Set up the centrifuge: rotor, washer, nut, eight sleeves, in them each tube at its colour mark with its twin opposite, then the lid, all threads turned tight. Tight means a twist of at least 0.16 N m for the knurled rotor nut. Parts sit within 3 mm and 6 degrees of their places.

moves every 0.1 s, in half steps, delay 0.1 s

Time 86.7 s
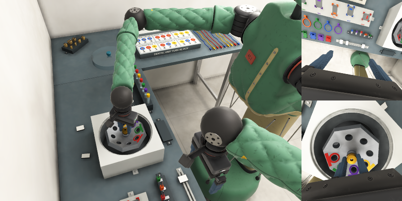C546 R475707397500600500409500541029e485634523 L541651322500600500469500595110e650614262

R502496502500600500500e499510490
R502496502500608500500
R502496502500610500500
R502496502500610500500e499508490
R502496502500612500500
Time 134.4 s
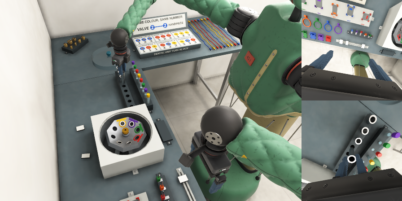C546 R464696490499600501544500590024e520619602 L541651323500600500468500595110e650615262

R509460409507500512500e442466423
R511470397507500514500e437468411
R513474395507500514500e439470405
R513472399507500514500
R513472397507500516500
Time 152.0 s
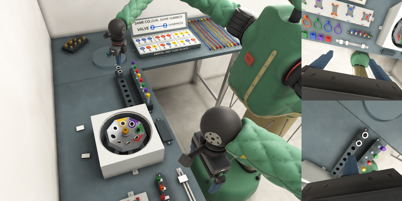C546 R458692502496600500538502592000e527617609 L541651323500600500469500595110e650616262

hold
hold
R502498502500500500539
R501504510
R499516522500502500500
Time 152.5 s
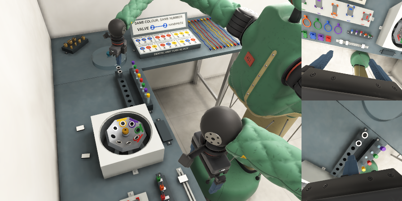C546 R458692502496600500538501592000e527617609 L541651323500600500469500595110e650616262

R496534538500504498500
R495548548500506496500
R496562540500506496500
R499564524500506496500
R502552508500504496500e485510489
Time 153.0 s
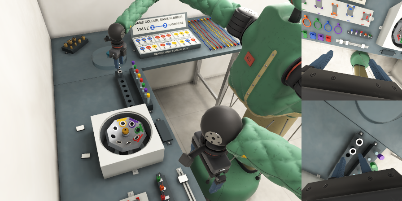C546 R457704511498600500542500591039e530621612 L541651323500600500468500595110e650616262

R502534502500502498500e483502485
R502514500
hold
R502496500
hold
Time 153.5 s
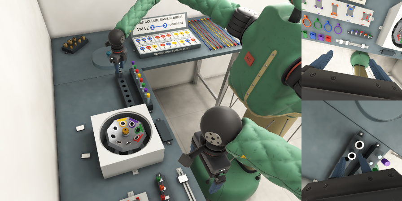C546 R457711512500600500544500590039e529623611 L541651323500600500469500595110e650616262

R502500500
R502506500
R502514500500502500500
R502520502
R502518502
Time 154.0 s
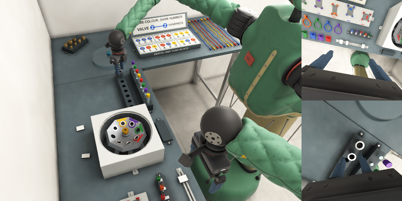C546 R457713512500600500544500590039e528623611 L541651323500600500469500595110e650616262

R502510502
R502502500
hold
R502496500500500500461
hold
hold
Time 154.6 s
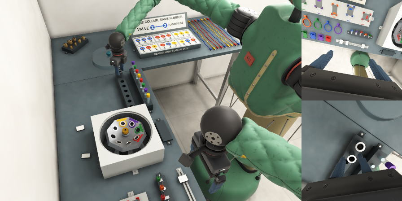C546 R457716512500600500544500590039e528624611 L541651323500600500469500595110e650616262

hold
hold
hold
R504490500
R504478500
R502454500
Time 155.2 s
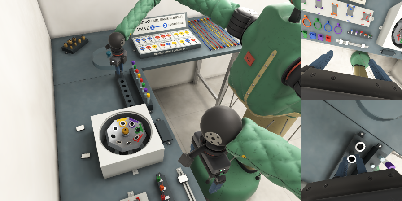C546 R457715512500600500544500590024e528624611 L541651323500600500469500595110e650616262

R502428500
R502410494e500476498
R505408482500496502500e491470488
R508422454500492506500e477472475
R512448421501486510500e458474456
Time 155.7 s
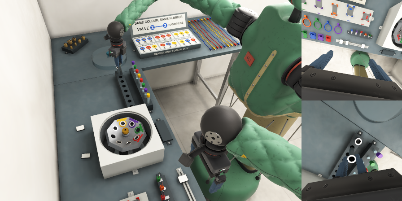C546 R457698510499600500543500590024e530620612 L541651323500600500468500595110e650616262

R515470399501482512500e445474441
R516476387501480514500e438474431
R516478389501480514500e440474429
R518478391501480514500
R518478391501482514500
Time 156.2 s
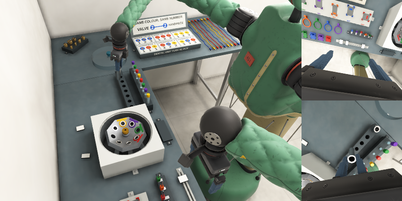C546 R461689482487599500527503596024e516611596 L540651322500600500469500595110e650616262

R518478389499482514500e441478411
R518480393499480512500e447476413
R518480389501480514500e447478407
R516480389501480514500e449482403
R516484389501478514500e453482402
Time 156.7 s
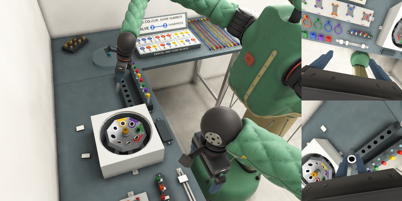C546 R464684456477597498512505599024e505606579 L541651322500600500469500595110e650616262

R518490389499478516500e457486398
R518496389499476518500e459494396
R518500387499476518500e460498392
R516502391501476516500e466496392
R516504391501476516500e470500391
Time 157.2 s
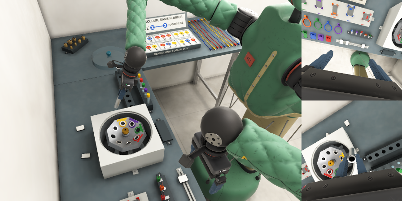C546 R469683426464593492490504599024e495601553 L541651322500600500468500595110e650616262

R516502391501476518500e474504391
R515508401499478516500e479510401
R510522421499482512500e484516417
R501532450498488508500
R497536480
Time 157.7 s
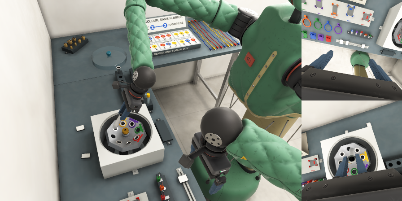C546 R472687397454587485469500595024e489602526 L541651322500600500468500595110e650616262

R496526498
R498510504
hold
hold
hold
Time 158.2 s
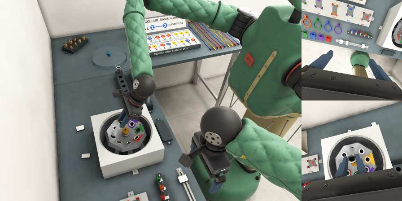C546 R471692396453587484468501595024e488604525 L541651322500600500469500595110e650616262

R500508500
R496520500
R488532499
R480540495500500500500
R472554491
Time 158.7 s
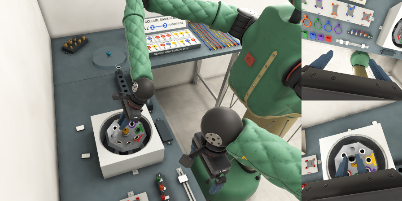C546 R469697395453587484468500595024e487608523 L541651322500600500468500595110e650616262

R467560490
R470552492
R480536495
R490518501
R496508502500500500510
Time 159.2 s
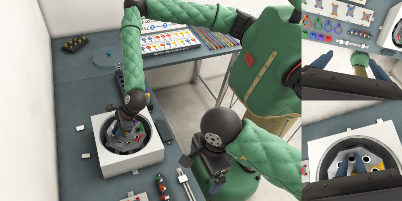C546 R462709393453587484468500595024e486616520 L541651322500600500469500595110e650616262

R500500502500500500506
hold
hold
hold
hold
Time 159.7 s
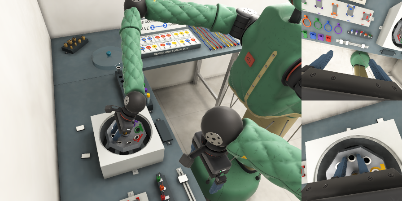C546 R462711393453587484468500595030e486616520 L541651322500600500469500595110e650616262

hold
R506484504e500496494
R512468507500500500509e502484498
R517448519500502498500e505474512
R516444537500504496500e506478532
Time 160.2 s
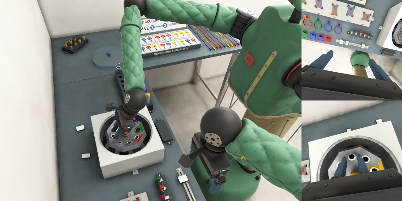C546 R463707393454587484468500595030e486614520 L541651322500600500469500595110e650616262

R504458570498510494500e509482556
R495482598499514490500e510498578
R490496615499518488500e513510589
R490498619499518488500e517512593
R490500617499518488500e523506593
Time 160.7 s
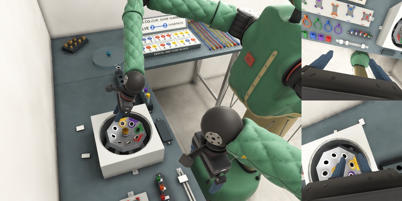C546 R463700415459590488479503598039e489610539 L541651323500600500469500595110e650616262

R490498617499518488500
R492498617499518488500
R490496617499518488500
R490498617501518488500e534510584
R490498617501518488500e538506582
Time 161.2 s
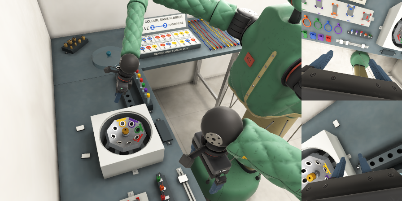C546 R460700445467594493496506600039e498612566 L541651322500600500468500595110e650616262

R490498617499516488500e542508580
R490500617499518486500
R492498615499518486500
R492498617499518488500
R490498619499518488500e550516568
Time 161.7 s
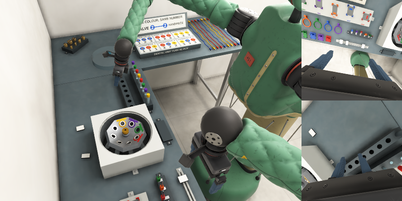C546 R457701475478597497512506599039e511614590 L541651322500600500469500595110e650616262

R490498617501518488500e547514560
R490498617501516488500e549516558
R492498613499516488500e547516550
R492496615499518488500e551514551
R492500611499518488500e542516540
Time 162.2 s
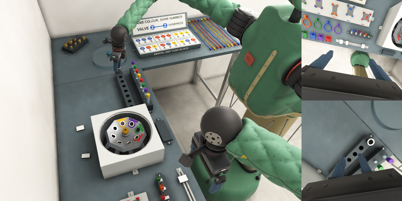C546 R455701505488599499528504596039e526618609 L541651323500600500469500595110e650616262

R495520588499518488500e527516527
R497540562501518488500
R502554532501516488500
R502554508502512492500
R502544498
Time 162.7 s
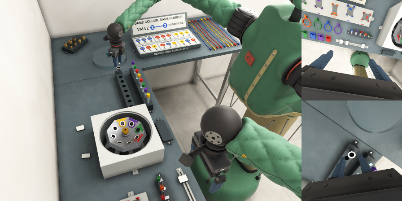C546 R453711522500600500543500590039e534623616 L540651323500600500468500595110e650616262

R502532498500502500500
R504514500
hold
hold
hold
